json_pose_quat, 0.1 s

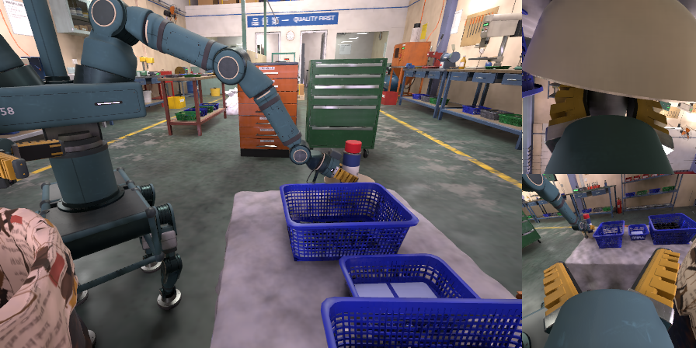R 400 -57 284, 44 89 -7, 90 -44 1, 87. L 548 715 87, 58 68 -45, -77 64 -2, 51. Camera 1016 -16 434, -74 56 -38, 61 80 -1
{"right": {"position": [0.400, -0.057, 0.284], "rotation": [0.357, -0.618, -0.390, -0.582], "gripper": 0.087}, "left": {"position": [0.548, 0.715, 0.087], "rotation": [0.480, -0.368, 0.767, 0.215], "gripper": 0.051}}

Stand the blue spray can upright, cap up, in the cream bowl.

{"left": {"position": [0.548, 0.715, 0.082], "rotation": [0.476, -0.368, 0.769, 0.214], "gripper": 0.086}}
